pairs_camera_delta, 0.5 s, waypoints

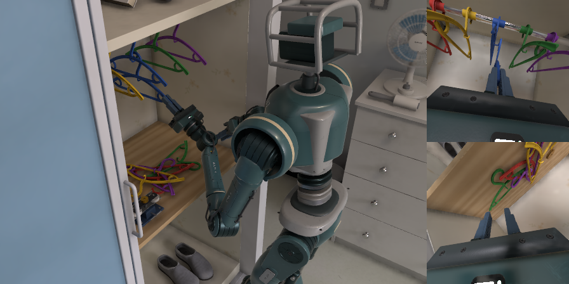R 28 -18 1733, -71 39 58, -65 -7 -75, 28. L -165 -151 1488, -69 -72 8, 57 -47 67, 5. Base. Camera 1084, -1 -83 -55

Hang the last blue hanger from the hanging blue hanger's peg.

R: position x=+0 y=+0 z=+0 | L: position x=-11 y=+21 z=-4 rotation rx=+0.6 ry=-0.4 rz=+0.5 grip=-5 | base forward=+0 left=+0 turn_left=+0.0
